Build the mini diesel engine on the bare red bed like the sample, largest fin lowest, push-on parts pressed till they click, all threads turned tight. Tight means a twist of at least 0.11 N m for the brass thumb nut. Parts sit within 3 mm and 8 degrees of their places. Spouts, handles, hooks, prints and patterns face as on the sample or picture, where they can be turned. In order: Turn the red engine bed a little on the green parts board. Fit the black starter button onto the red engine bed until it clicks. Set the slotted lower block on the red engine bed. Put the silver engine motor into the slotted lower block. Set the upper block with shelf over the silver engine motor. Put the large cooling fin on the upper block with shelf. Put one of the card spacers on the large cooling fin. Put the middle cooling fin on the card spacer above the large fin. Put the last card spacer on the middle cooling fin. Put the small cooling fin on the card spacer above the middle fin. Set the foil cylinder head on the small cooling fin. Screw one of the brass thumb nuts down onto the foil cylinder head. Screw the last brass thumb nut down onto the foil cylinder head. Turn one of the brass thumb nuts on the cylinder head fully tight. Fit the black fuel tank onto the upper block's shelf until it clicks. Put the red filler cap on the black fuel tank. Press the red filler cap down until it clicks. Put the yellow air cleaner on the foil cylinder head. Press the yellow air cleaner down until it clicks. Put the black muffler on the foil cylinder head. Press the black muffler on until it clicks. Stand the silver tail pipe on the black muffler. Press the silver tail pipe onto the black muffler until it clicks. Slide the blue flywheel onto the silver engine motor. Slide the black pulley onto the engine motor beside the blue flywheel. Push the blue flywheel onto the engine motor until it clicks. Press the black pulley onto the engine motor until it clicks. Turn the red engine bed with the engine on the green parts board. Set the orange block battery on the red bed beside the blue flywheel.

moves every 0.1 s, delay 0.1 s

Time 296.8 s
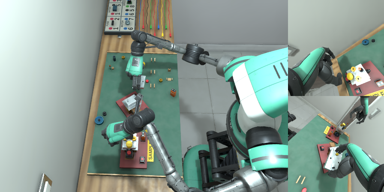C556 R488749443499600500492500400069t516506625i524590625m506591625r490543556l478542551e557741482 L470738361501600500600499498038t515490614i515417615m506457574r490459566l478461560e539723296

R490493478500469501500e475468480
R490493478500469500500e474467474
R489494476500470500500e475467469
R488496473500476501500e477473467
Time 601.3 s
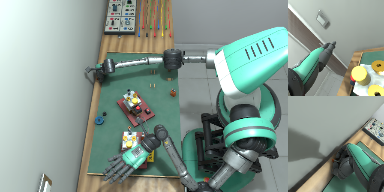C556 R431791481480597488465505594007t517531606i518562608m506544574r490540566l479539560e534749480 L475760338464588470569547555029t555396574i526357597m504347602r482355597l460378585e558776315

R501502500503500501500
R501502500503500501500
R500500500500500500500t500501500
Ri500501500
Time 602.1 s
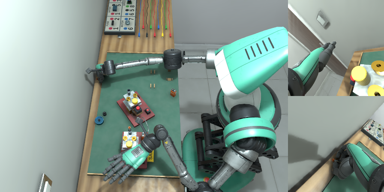C556 R431791481479597491466501594007t518532606i518563608m506544574r490540566l479539560e534749480 L475760338464588470569547555029t555396574i526357597m504347602r482355597l460378585e558776315

Rt500499500i500499499
R500500500501499500500t500504500i501495499
R500501500502499501500i501495500
R500501500502500501500i500495500
Ri500495500
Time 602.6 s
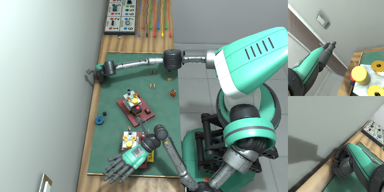C556 R431791481478597493465499594001t518535606i519558608m506544574r490540566l479539560e534750480 L475760338464588470569547555029t555396574i526357597m504347602r482355597l460378585e558776315

R500501500501500500500t499501500i500495500
Rt500502500i501495500
Ri501495500
Rt500500501i500499500
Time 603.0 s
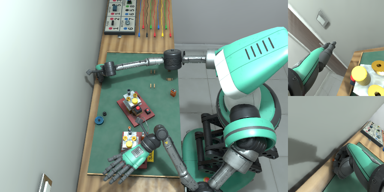C556 R431791481478597494465498594000t518536606i519553608m506544574r490540566l479539560e534750480 L475760338464588470569547555029t555396574i526357597m504347602r482355597l460378585e558776315

Rt500500499i500499498m500500499r500500499l500500499
Rt500502498i500497497m500500497r500500497l501500497
hold
Rt500503499i500497499m500500497r500500497l501500497
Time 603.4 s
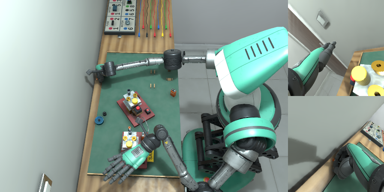C556 R431791481479597493465499594000t518537605i519553607m507544572r490540564l479539557e534750480 L475760338464588470569547555029t555396574i526357597m504347602r482355597l460378585e558776315

Rm500500497r500500497l500500497
Rm500500497
R500499500m500500497r500500497l500501498
R500498500m500500497r500500497l500501498
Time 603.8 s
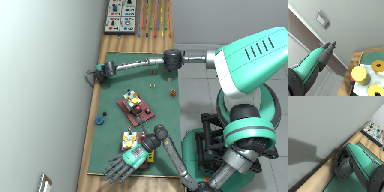C556 R431791481479597493465499594000t518537605i519553607m507544568r491540561l479539554e534750480 L475760338464588470569547555029t555396574i526357597m504347602r482355597l460378585e558776315

R500497500
R500496500t500502500i500498500m500500498r499501499l500501499
R501495500t500501500m499500500r499502500l500501500
R501496500m500500501r500501501l500500501
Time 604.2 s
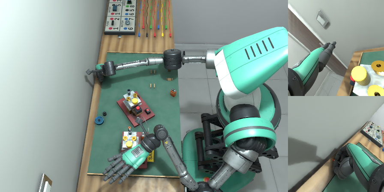C556 R431790481479597493465499594000t518537606i519552608m506544566r490541559l479541553e534749480 L475760338464588470569547555029t555396574i526357597m504347602r482355597l460378585e558776315

Rt500502499
R500499500r500500501
hold
hold
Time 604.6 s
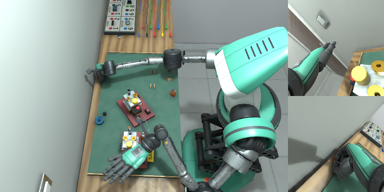C556 R431789481478597493465499594000t518537606i519552608m507544567r490541560l478540554e534749480 L475760338464588470569547555029t555396574i526357597m504347602r482355597l460378585e558776315

R500499500
R500496500
R501493500
R502492499
R504493498
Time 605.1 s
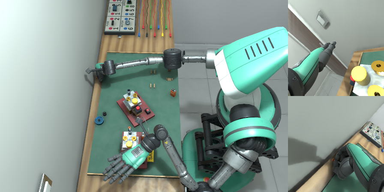C556 R431788481478597493465499594000t518537606i519552608m507544567r490541560l478540554e534749481 L475760338464588470569547555029t555396574i526357597m504347602r482355597l460378585e558776315

R508495496t500503499i500497498m500500501
R512499496
R514500495
R514500494i501497498
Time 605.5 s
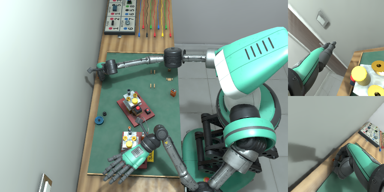C556 R434786479478597494465498594000t518537606i519552608m507544568r490541560l478540554e535751486 L475760338464589470569547555029t555396574i526357597m504347602r482355597l460378585e558776315

R514500493m500500499
R515500494
R515500494
R514500494t501503499r500500499
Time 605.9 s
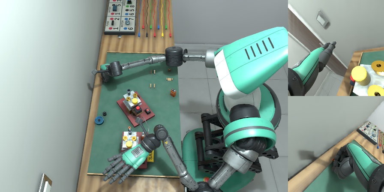C556 R440786477478597494465498594000t518537606i519552608m507544567r490541560l478540554e538755491 L475760338464589470569547555029t555396574i526357597m504347602r482355597l460378585e558776315

R514500494
R514500494
R514500494
R512500495
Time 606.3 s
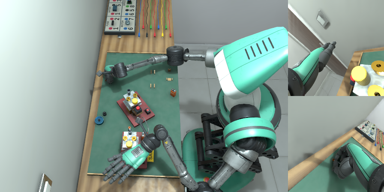C556 R446786474478597494465498594000t518537606i519552608m507544567r490541559l478540554e540758494 L475760338464589470569547555029t555396574i526357597m504347602r482355597l460378585e558776315

R507500497
hold
hold
R500499500
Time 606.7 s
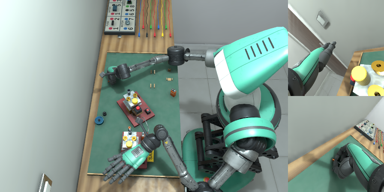C556 R448786473478597494465498594000t518537606i520552608m507544567r490541559l478540554e540758495 L475760338464588470569547555029t555396574i526357597m504347602r482355597l460378585e558776315

Rt500502499i500497499
Rr500500501
Rm500500501
Rl501500501
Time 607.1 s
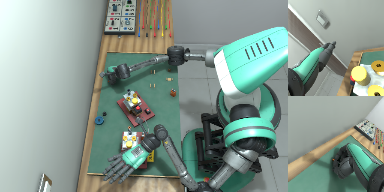C556 R448786473478597494465498594000t518537606i519552608m507544567r490541560l478540554e540758495 L475760338464588470569547555029t555396574i526357597m504347602r482355597l460378585e558776315

R501499499
R504493495500499502500e501497505
R508487489499496504500
R511483486497492507500
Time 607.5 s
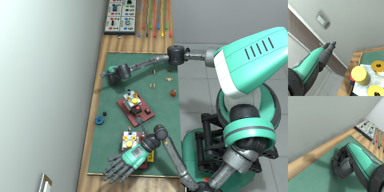C556 R450784471476597493463498593000t518537606i519552608m507544568r490541560l479540555e541758497 L475760338464589470569547555029t555396574i526357597m504347602r482355597l460378585e558777315

R512483486495489510500
R511485488494487511500
R510487490493487511500
R506492494495491507500
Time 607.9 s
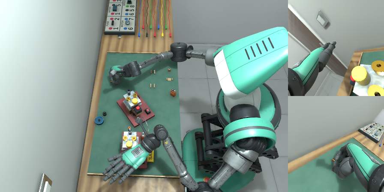C556 R453777465464591481448498586000t518537606i519552608m507544568r490541560l479540555e546761506 L475760338464588470569547555029t555396574i526357597m504347602r482355597l460378585e558777315

hold
hold
R500500500
R501499499500499501500
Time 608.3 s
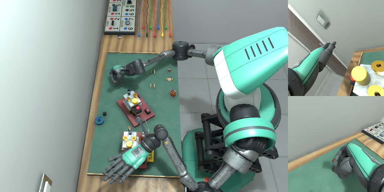C556 R454776465462590478446498584000t518537606i519552609m507544568r490541560l479540555e548761507 L475760338464589470569547555029t555396574i526357597m504347602r482355597l460378585e558777315

R504495496497495504500
R507491493494490508500
R509488491492487511500
R509488491491486511500
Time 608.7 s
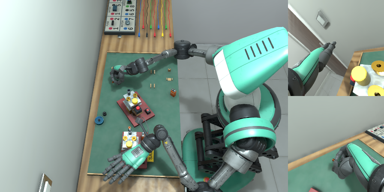C556 R456773462457584467436497577000t518537606i519552609m507544568r490541560l479540555e552763512 L475760338464589470569547555029t555396574i526357597m504347602r482355597l460378585e558777315

R509487491490486510500
R508487491490486509500
R508488490489486509500e519500517
R508488490489486509500
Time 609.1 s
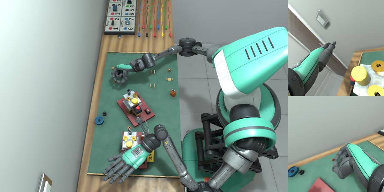C556 R459768457455572448423497563000t518537606i519552609m507544568r490541560l479540555e560765520 L475760338464589470569547555029t555396574i526357597m504347602r482355597l460378585e558777315

R508488491489487508500
R507488491488486507500
R507488491488486507500t501503499i501497498
R507488491488486507500
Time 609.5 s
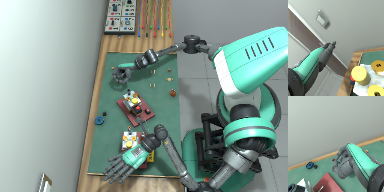C556 R462762453459557429412497548000t518537606i519552608m507544568r490541560l479540555e567765525 L475760338464589470569547555029t555396574i526357597m504347602r482355597l460378585e558776315

R507489490487486506500
R506488490487487505500t500502499
R506488490487487504500
R506488490487486504500
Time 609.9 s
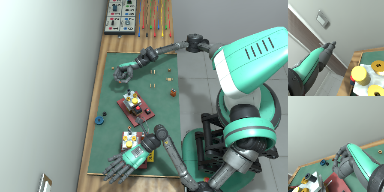C556 R465757448471541413405497531000t518537606i520552608m507544568r490541560l479540555e570766527 L475760338464588470569547555029t555396574i526357597m504347602r482355597l460378585e558776315

R506488490486486504500
R506489490486486503500
R506489490486486502500
R506488489486486501500
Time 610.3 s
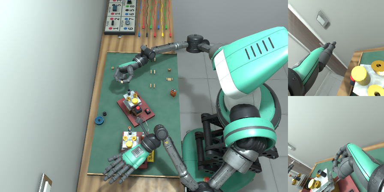C556 R468752443488522403401497512000t518537606i520552608m507544568r490541560l479540555e570768525 L475760338464588470569547555029t555396574i526357597m504347602r482355597l460378585e558776315

R506487488486487501500
R506488487486486501500
R506489487486486500500
R507488487487486499500
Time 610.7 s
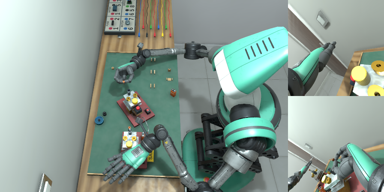C556 R471746438507502400400496493000t518537606i520552608m507544568r490541560l479540555e566777517 L475760338464588470569547555029t555396574i526357597m504347602r482355597l460378585e558776315

R508487487488487499500
R508487486489489499500e491508484
R508489487492492499500
R507491488495495499500
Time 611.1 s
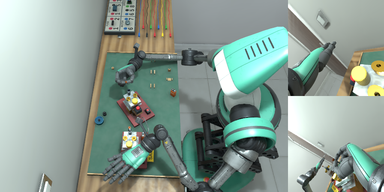C556 R475741433522488403402496478000t518537606i520552608m507544568r490541560l479540555e563780510 L475760338464588470569547555029t555396574i526357597m504347602r482355597l460378585e558776315

R507494490
R507497490
R505504494
R502509497
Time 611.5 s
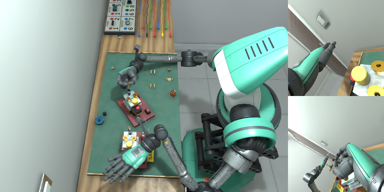C556 R477740429524485404403496477000t518537606i520552608m507544568r490541560l479540555e563781510 L475760338464588470569547555029t555396574i526357597m504347602r482355597l460378585e558776315

R501507499
hold
hold
R500500500
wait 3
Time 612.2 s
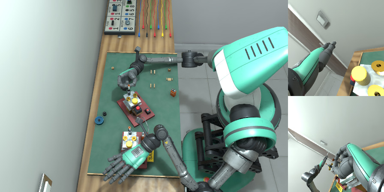C556 R477742429524486404403496477000t518537606i520552608m507544568r490541560l479540555e563782509 L475760338464588470569547555029t555396574i526357597m504347602r482355597l460378585e558776315

R501500500499499498500
R500502501498499496500
R500503501498499495500
R500503501
R500503500
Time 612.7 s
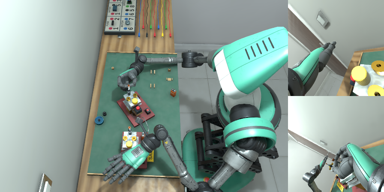C556 R477742429524482405403500476000t518537606i520552608m507544568r490541560l479540555e564782509 L475760338464588470569547555029t555396574i526357597m504347602r482355597l460378585e558776315

R500503500
R500503500
R500504500
R501504500
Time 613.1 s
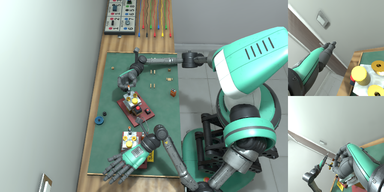C556 R477744429524482405403500475000t518537606i520552608m507544568r490541560l479540555e564783509 L475760338464588470569547555029t555396574i526357597m504347602r482355597l460378585e558776315

R501504500
R501503500
R500503500
R500502500
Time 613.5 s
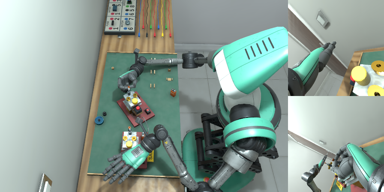C556 R477746429524482405403500475000t518537606i520552608m507544568r490541560l479540555e565784509 L475760338464588470569547555029t555396574i526357597m504347602r482355597l460378585e558776315

R500499500
hold
hold
hold
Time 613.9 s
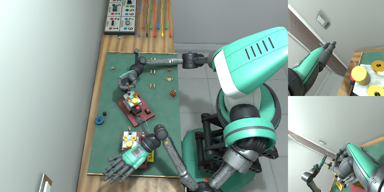C556 R477746429524482405403500475000t518537606i520552608m507544568r490541560l479540555e565784509 L475760338464589470569547555029t555396574i526357597m504347602r482355597l460378585e558776315

hold
hold
Rt500501499i500499499
Rt500501500i500499500
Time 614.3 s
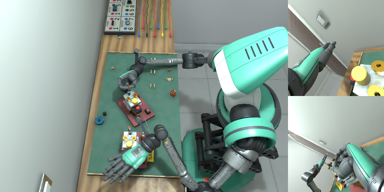C556 R477745429524482405403500475000t518537606i520552608m507544568r490541560l479540555e565784509 L475760338464588470569547555029t555396574i526357597m504347602r482355597l460378585e558776315

Rt500499500i500501500
Rt500498500i500502500
Rt500497500i500503500
Rt500496500i499506500m500500501r500500501l500500501
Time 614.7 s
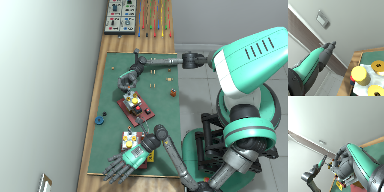C556 R477745429524482405403500475000t518536606i520554608m507544568r490541560l479540555e565784509 L475760338464588470569547555029t555396574i526357597m504347602r482355597l460378585e558776315

Rt500493501i499509499m500500504r500500502l500500502
Rt500496500m500500505l500499504
Rt500499500i499504500r500500502l500499503
Rm499500503r500500502l500499502
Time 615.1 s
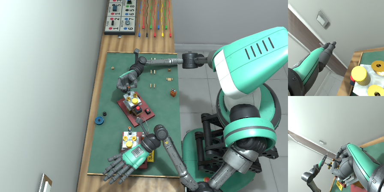C556 R477745429524482405403500475008t518530606i519562608m507544572r490541562l479539558e565784509 L475760338464588470569547555029t555396574i526357597m504347602r482355597l460378585e558776315

Rr500500502l500500501
Rr500500502
R501499500
Rr500499501
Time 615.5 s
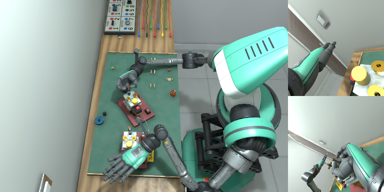C556 R477745429524482405403500475007t518531606i518563608m506544574r490541565l478539559e565784509 L475760338464588470569547555029t555396574i526357597m504347602r482355597l460378585e558776315

Rr500499501
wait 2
R498494507
R496487514
R495478519
R496475517
